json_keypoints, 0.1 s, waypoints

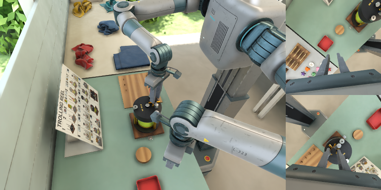R 415 100 218, 0 0 -100, 80 60 0, 31. L 453 431 265, 0 0 -100, -63 -77 0, 31. Base. Camera 626 639 874, -18 -65 -74, -97 23 3
{"right": {"points": [414.2, 100.6, 338.0, 394.1, 84.9, 217.9, 435.2, 115.8, 218.0]}, "left": {"points": [452.8, 430.8, 384.8, 436.4, 411.2, 264.8, 468.6, 450.4, 264.8]}, "base": [0.0, 0.0, 0.000]}

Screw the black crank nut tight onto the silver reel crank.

{"right": {"points": [414.1, 100.5, 338.4, 396.9, 92.1, 218.4, 431.8, 107.9, 218.5]}, "left": {"points": [452.4, 430.5, 384.9, 436.1, 411.1, 264.9, 468.3, 450.4, 265.0]}}
